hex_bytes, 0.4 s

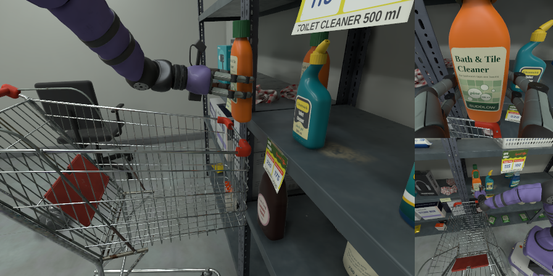R 83 114 623, 95 19 26, 27 1 -96, 74, tips 18 -47 147, 18 42 146, -18 43 147, -18 -47 146. Camera 1204, -2 39 92, 100 4 0

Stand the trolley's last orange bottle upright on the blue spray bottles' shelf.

853854A5280E80981788B800800800800800800800800800800800800
